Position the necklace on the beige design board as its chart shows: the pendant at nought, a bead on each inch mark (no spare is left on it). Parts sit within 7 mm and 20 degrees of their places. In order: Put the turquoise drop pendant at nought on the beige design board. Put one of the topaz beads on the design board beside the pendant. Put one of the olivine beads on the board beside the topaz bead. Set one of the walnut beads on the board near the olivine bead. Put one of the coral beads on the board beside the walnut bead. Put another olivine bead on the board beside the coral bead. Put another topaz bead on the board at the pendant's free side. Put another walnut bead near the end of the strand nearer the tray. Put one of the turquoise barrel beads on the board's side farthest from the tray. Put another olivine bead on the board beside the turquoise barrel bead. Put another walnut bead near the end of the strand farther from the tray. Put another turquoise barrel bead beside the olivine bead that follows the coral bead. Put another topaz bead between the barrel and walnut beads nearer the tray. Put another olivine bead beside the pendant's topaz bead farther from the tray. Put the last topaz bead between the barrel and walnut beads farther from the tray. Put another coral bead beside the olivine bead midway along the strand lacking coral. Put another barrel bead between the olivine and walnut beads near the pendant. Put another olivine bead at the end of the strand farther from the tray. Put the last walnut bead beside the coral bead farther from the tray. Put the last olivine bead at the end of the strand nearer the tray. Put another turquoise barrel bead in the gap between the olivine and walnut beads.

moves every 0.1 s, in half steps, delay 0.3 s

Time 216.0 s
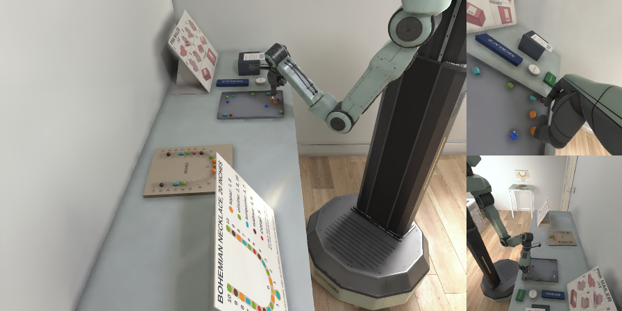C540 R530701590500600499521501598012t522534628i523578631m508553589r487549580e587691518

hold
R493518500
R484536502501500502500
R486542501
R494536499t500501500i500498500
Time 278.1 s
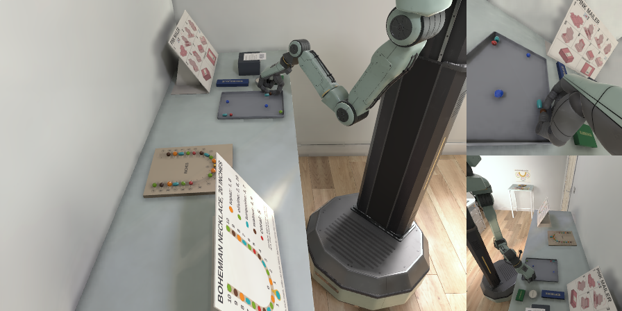C540 R526712603500600500411500546001t522541629i524569631m508552589r487548579e598691529

R500490500t500503499m500500496r500500497
R499478498r500501497
R496466491i500496498m500501497
R489458478
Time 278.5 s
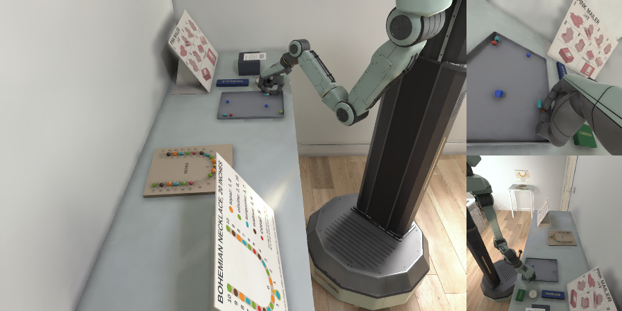C540 R526711603500600500411500546001t523541629i525569632m508552584r487548574e598691529

R475460454
R461468429500502500500
R455480414
R453486408498502501500
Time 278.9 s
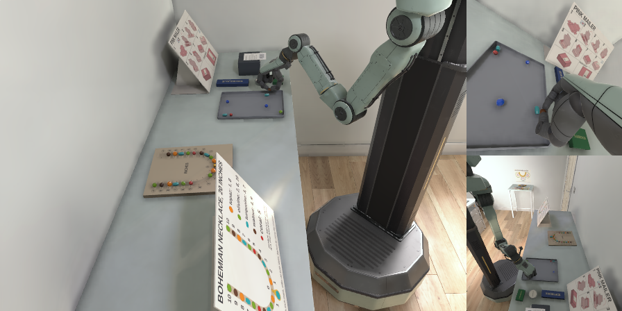C540 R524703600500600500411500546001t522540629i524569631m508553580r487549572e596690530

R450490407498504501500
R450494407
R450496407499502498500
R452496406499504498500
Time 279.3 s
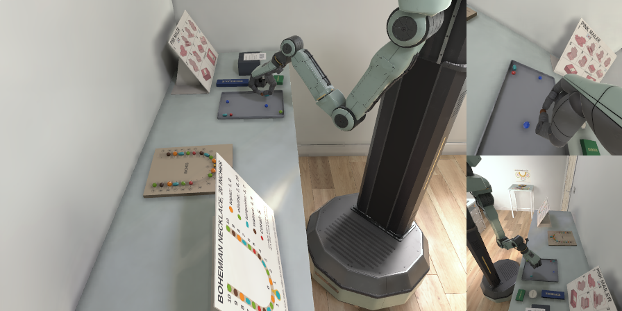C540 R514699581500600501412499548001t522540629i524569631m508553580r487549572e593692523

R452498406
R452498406498502501500
R450498407498502501500
R450500407498502501500
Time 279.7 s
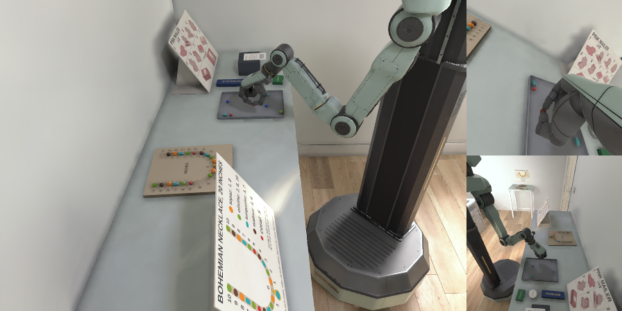C540 R503698560501600500414500550001t522540629i524569631m508553580r487549572e590693514

R450500407498502501500
R450500407500504500500
R452500406
R452500406498502501500
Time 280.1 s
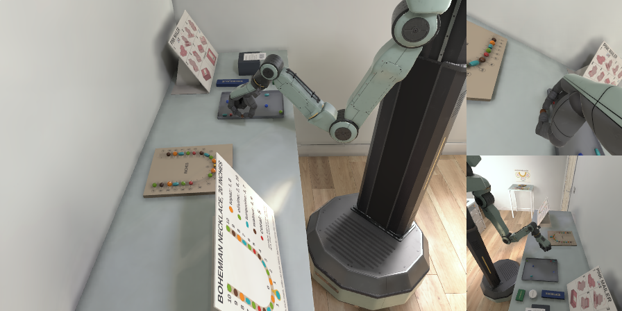C540 R492698539500600500415500552001t522540629i524569631m508553580r487549572e586693507

R450500407498502501500
R450500407498502501500
R452500406498504501500
R453500408
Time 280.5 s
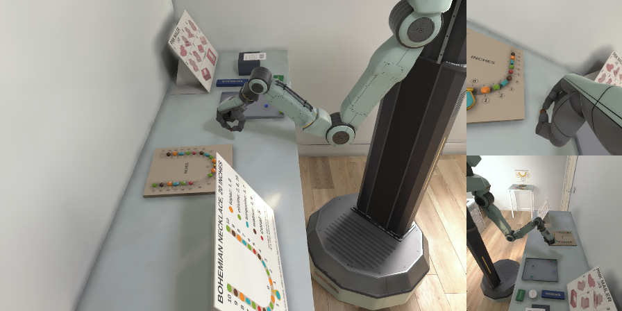C540 R480698518500600500416500554001t522540629i524569631m508553580r487549572e579691500

R453500408500502500500
R450502407500502500500
R450504407501504502500
R451506409
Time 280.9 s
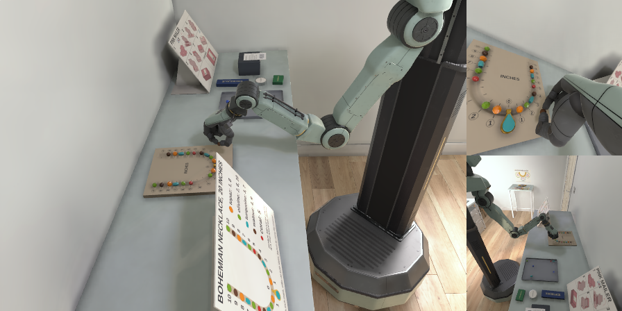C540 R469698497500600500417500556001t522540629i524569631m508553580r487549572e571687492

R454512412498502501500
R458518419498502501500
R469528439498502501500
R480536460
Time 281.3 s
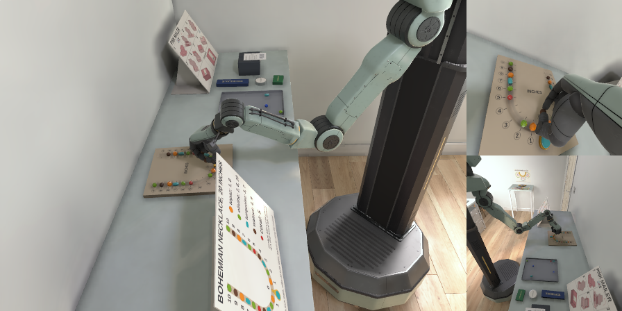C540 R458700476501600501419500558001t522540629i524569631m508553580r487549572e562680482

R490536483
R498530497t500502499i500497498r500501499
R502520503t500501500i500499500r500500499
R502512503t500499500i500501500r500499500
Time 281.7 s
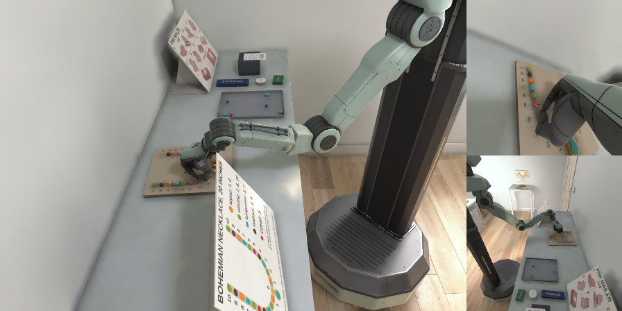C540 R452706464501600500420501560001t522540629i524569631m508553580r487549572e556675475

Rr500499501
Rt500498500i500501500
Ri500502500
Rt500497500i499505500m500500502r500500502
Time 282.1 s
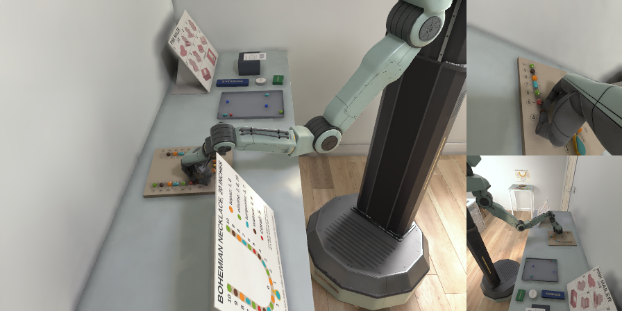C540 R452710464500600500420500559002t522540629i524569632m508553580r487549571e558676475

Rt500494500i499508499m500500506r500500505
Rt500495500m500500507r500500506
Rt500498500m500500506
R500498500r500500503
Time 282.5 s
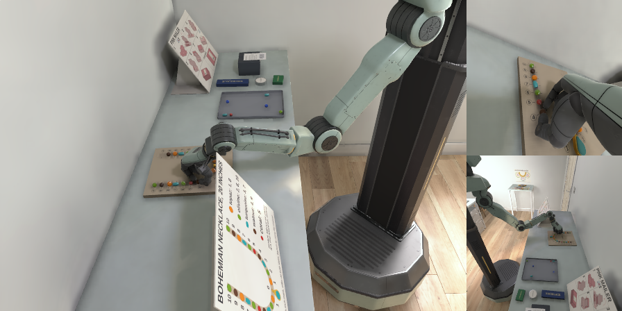C540 R452710464500600500420500559006t522537629i524573631m508553582r487549573e558676475

R500490500
R501480502m500500501
R508470511500504500500
R521464524500506500500
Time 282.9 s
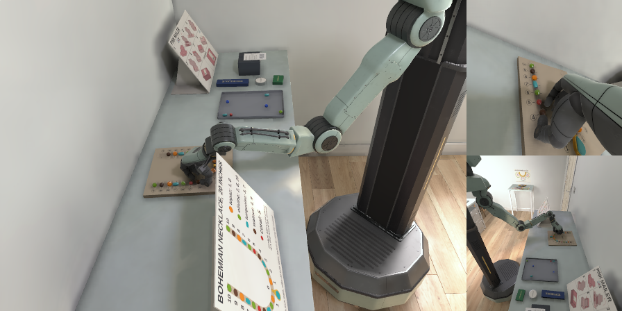C540 R452710464500600500420500559012t522534629i523578631m508553589r487549579e558676476

R538470547500508500500
R552478566500512500500
R562486576502516499500
R566490581502516499500
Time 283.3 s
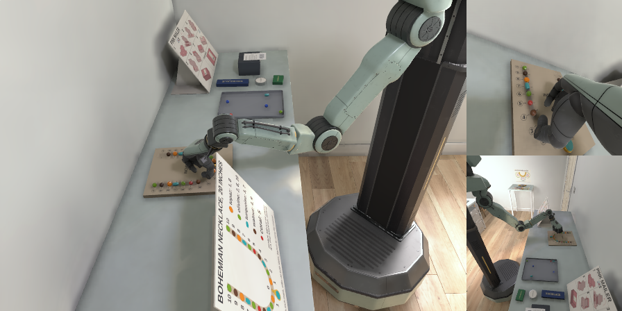C540 R455703468500600500421500562012t522534629i523578631m508552589r487549580e558676476

R567494582500516497500
R569496581500516497500
R568496584502516499500
R568498584502518499500
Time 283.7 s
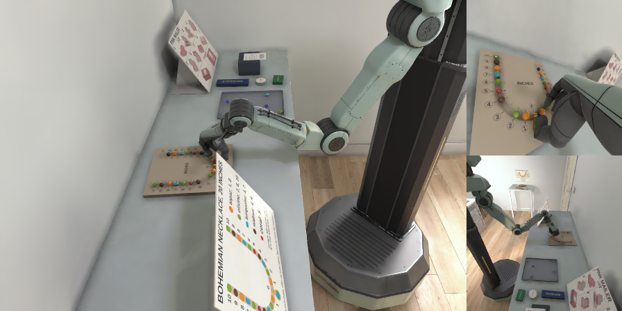C540 R471700487499600499430500571012t522534629i523578631m508552589r487549580e569685485

R568500584500518497500
R567502582500516497500
R567502582502516499500
R567502582502516499500
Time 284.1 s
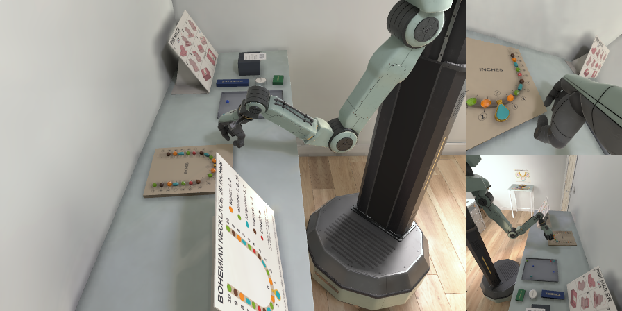C540 R486699506499600499440500580012t522534629i523578631m508552589r487549580e579691491

R567502582500516497500
R567502582500516497500
R568504584502518499500
R568504584502518499500
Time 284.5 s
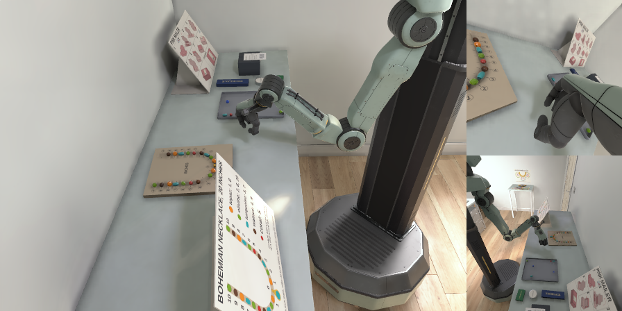C540 R499699522499600499448500586012t522534629i523578631m508552589r487549580e587694496

R567504582502516499500
R567504582503516498500
R567506582503516498500
R566506581502516499500
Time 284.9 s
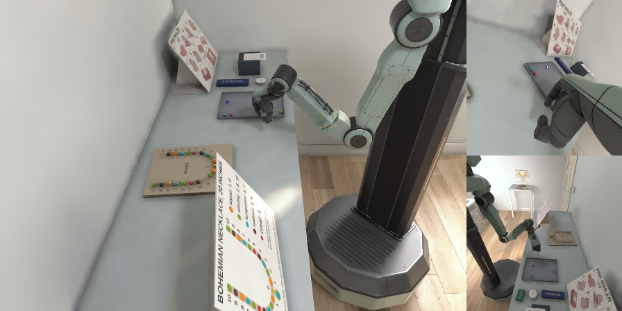C540 R515700540499600499460501592012t522534629i523578631m508552589r487549580e596696500

R559506571502516499500
R550506560502512499500
R535504543502508499500
R521502527502506499500
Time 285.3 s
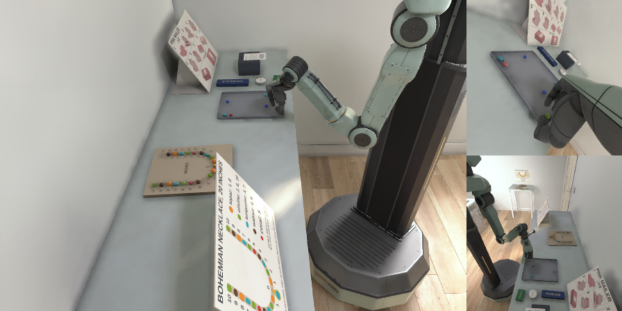C540 R530701558500600499471501596012t522534629i523578631m508552589r487549580e603697502

R510502513
hold
R500500500
hold
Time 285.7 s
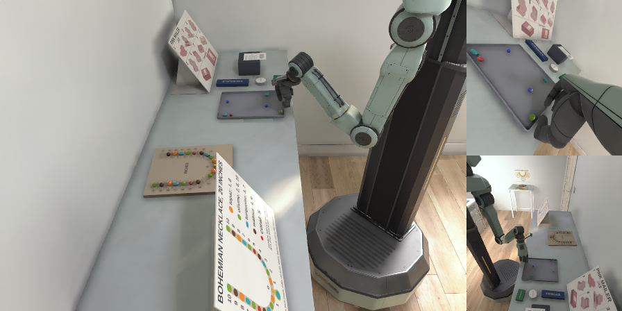C540 R536702566500600499477501597012t522534629i523578631m508552589r487549580e606698503

hold
R493516498
R486530495501502502500
R489534496
R494532499
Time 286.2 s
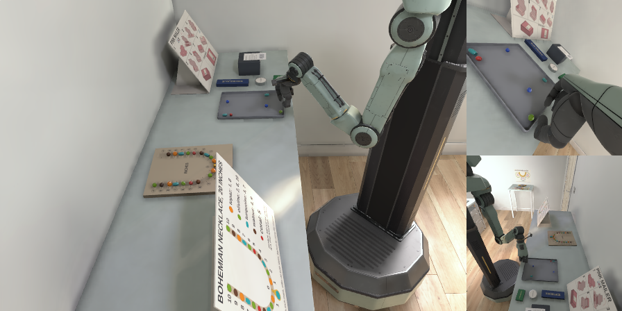C540 R536702566500600500477500597012t522534629i523578631m508552589r487549580e606698503

R500524500
R500514500
R499508506
R498504511
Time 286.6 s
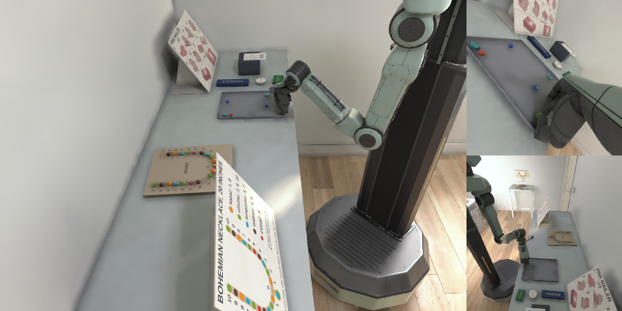C540 R534710566500600500478500597012t522534629i523578631m508552589r487549580e608698501

R497502512
R495500514t500501500
R498500514
R498502514
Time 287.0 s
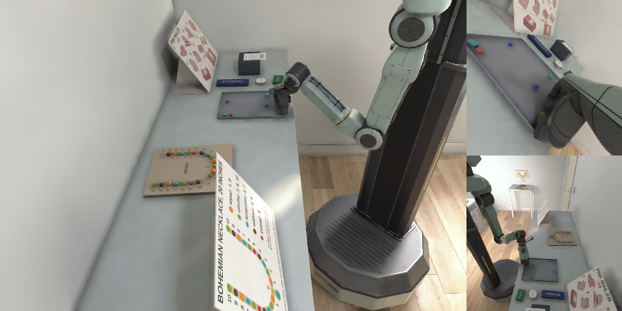C540 R534711567500600500478500597012t522534629i523578631m508552589r487549580e609698501

R497502512
R497500510
R498492507
R500482503
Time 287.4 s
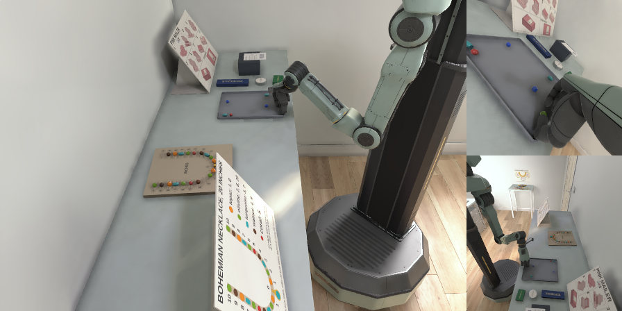C540 R533712570499600500478500597011t522535629i523578631m508552589r487549580e608698502

R506466501
R508458501
R510462503
R508474501
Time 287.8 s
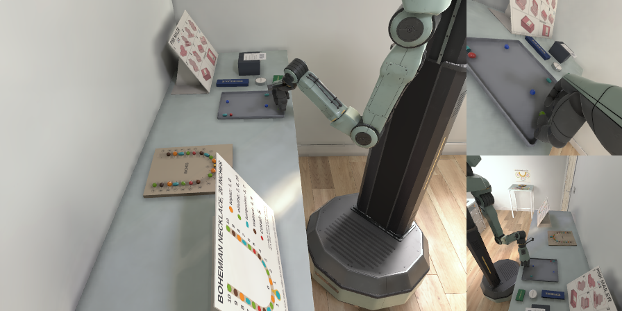C540 R533709572499600500478500597011t522535629i523578631m508552589r487549580e606698504

R506486501
hold
hold
hold
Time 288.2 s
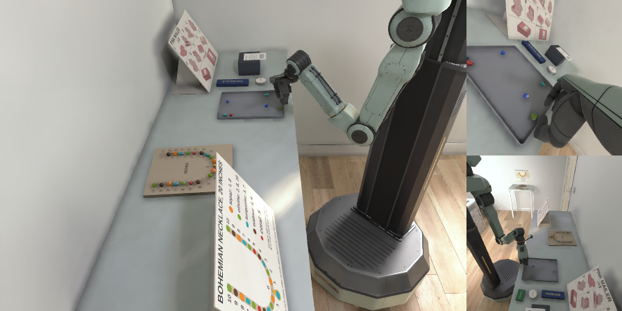C540 R535701572499600500478500597011t522535629i523578631m508552589r487549580e603697506

hold
R497508500499508498500
R496518498499518498500
R495522496502520499500
R496522495502518499500
R498528497500514500500
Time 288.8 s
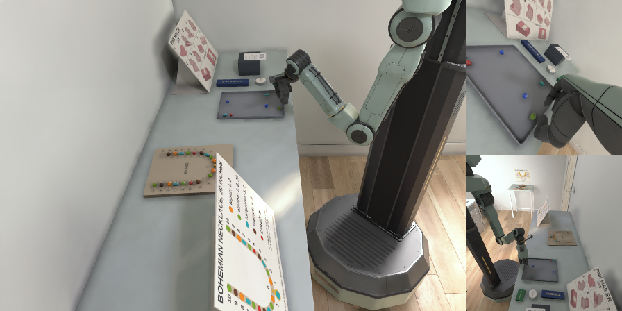C540 R535702572500600500480500598011t522535629i523578631m508552589r487549580e603697506

R499534498t500501500i500498500
R500526500500502500500t500504500i501495500
R500516500
Rt500503500i501495500
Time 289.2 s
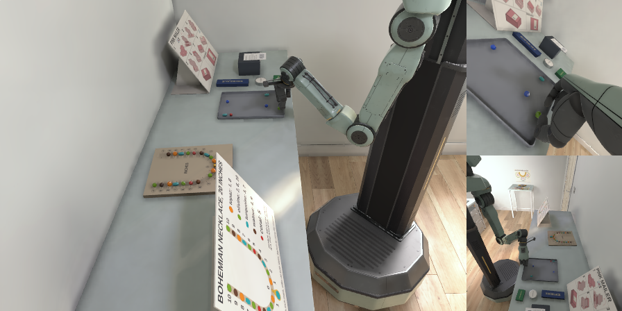C540 R534708571500600500494500600011t522535629i523578631m508552589r487549580e603697505

R500502500i500495500
Rt499502500i500495500
Ri500495500
Rt500504500i501495500
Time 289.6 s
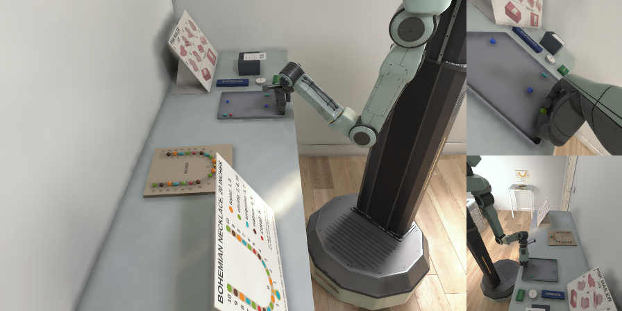C540 R534712571500600500495500600004t523539629i524572631m508552589r487549580e604698504

Rt500500499i500499499
Rt501502498i501498498m500500498r500500498
Rm500500496r500500496
R500498500t501504499i501497499
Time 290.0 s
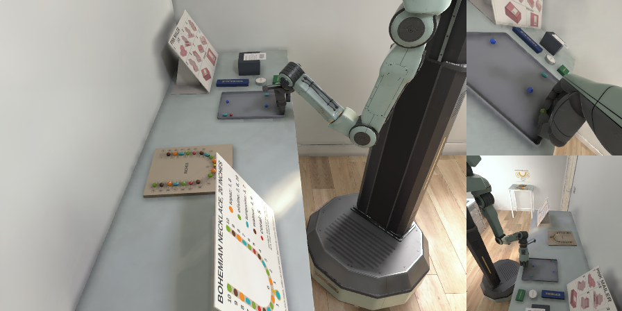C540 R534712571500600500495500600001t522540629i524568631m508552589r487549580e604698504

R500490500i500497499m500500496r500500497
R499478498m500500496r500500497
R487470492500498500500m500500496r500500497
R470468483500496500500
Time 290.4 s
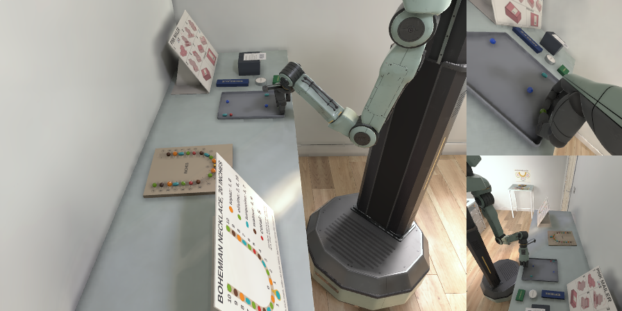C540 R534712571500600500495500600001t522540629i525568631m508553586r487549576e604698504

R447472470498492501500m500500498r500501498
R426478458500490503500
R415486451500488503500
R411488449498486504500
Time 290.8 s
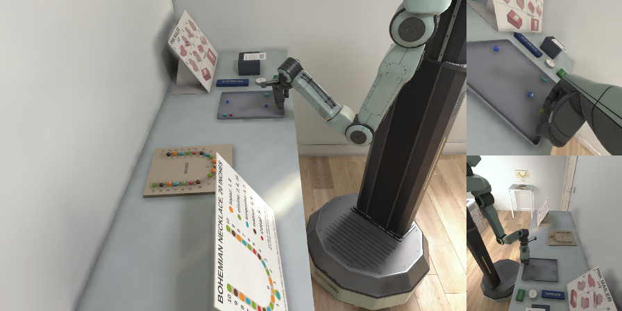C540 R531706569500600500493500600001t522540629i524568631m508553581r487549573e600697506

R409490449498486504500
R409492449498486504500
R410494448498486504500
R409494449498486504500
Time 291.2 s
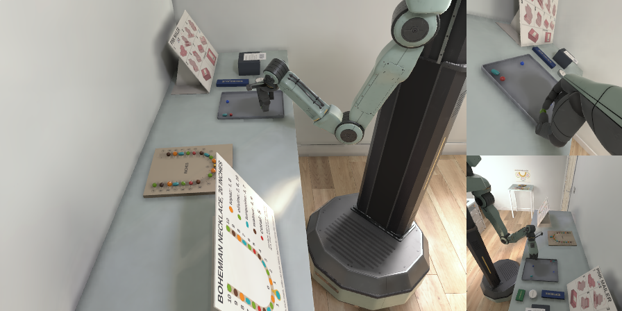C540 R513702559498600500484500599001t522540629i524568631m508553580r487550571e589694506

R407496447499486506500
R407496447499486506500
R409496449498486504500
R409498449498486504500
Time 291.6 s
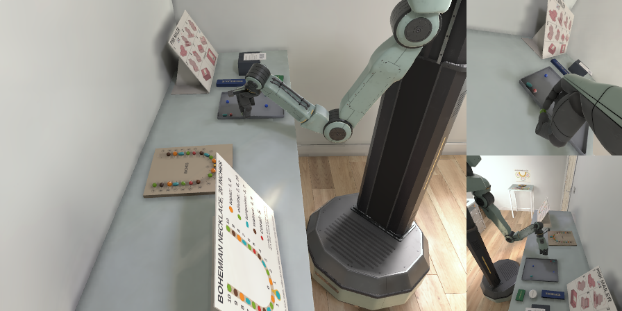C540 R492701548497600499474500596001t522540629i524568631m508553580r487550571e577690505

R409500449499486506500
R409500449499486506500
R409500449496486505500
R409500449496486505500
